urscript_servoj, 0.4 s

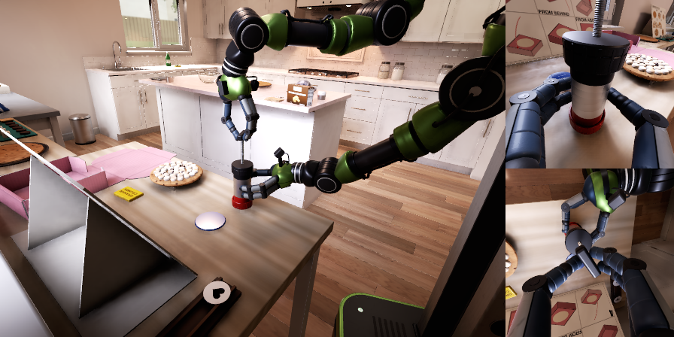R joints -34 42 49 -21 -77 -122, 610 128 212, -24 11 -96, -90 36 26, 15, tips 0 -19 146, 12 8 147, -12 18 147. L joints -25 8 41 -156 -33 -100, 605 125 61, 86 47 -22, 48 -88 1, 43, tips 0 30 145, 12 -29 146, -12 -30 146. Torso joints 845. Base. Camera 412 744 417, 24 -87 -42, -96 -28 3
servoj([-0.5941, 0.7408, 0.8569, -0.3584, -1.3502, -2.1278]) # right
rq_move(225) # right
set_thumb([0.000, -0.019, 0.146]) # right
set_index([0.012, 0.008, 0.147]) # right
set_middle([-0.012, 0.018, 0.147]) # right
servoj([-0.4373, 0.1473, 0.7181, -2.7232, -0.5754, -1.7396]) # left
rq_move(169) # left
set_thumb([0.000, 0.030, 0.145]) # left
set_index([0.012, -0.029, 0.146]) # left
set_middle([-0.012, -0.030, 0.146]) # left
set_torso([0.845])
set_base([0.000, 0.000, 0.0000])

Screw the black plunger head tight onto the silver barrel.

servoj([-0.5957, 0.7844, 0.7721, -0.4002, -1.7157, -1.1991]) # right
rq_move(255) # right
set_thumb([0.000, 0.004, 0.134]) # right
set_index([0.012, -0.007, 0.138]) # right
set_middle([-0.012, -0.001, 0.139]) # right
servoj([-0.4383, 0.1465, 0.7200, -2.7193, -0.5760, -1.7432]) # left
rq_move(198) # left
set_thumb([0.000, 0.008, 0.138]) # left
set_index([0.012, -0.011, 0.140]) # left
set_middle([-0.012, -0.012, 0.141]) # left
set_base([0.000, 0.000, 0.0001])
